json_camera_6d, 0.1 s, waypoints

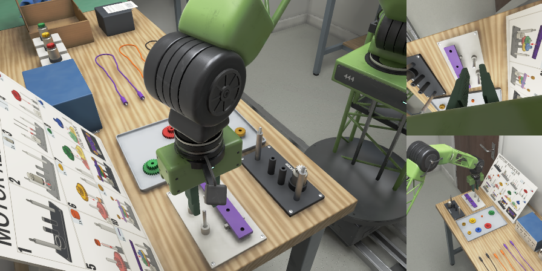R 1 116 536, 4 75 66, -88 35 -34, 22. Camera 514, -4 -75 -66
{"arm": {"position": [0.001, 0.116, 0.536], "rotation": [0.481, 0.563, -0.672, -0.876, 0.345, -0.337], "gripper": 0.022}}

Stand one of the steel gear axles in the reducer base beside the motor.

{"arm": {"position": [0.002, 0.137, 0.555], "rotation": [0.480, 0.564, -0.672, -0.876, 0.345, -0.337], "gripper": 0.022}}
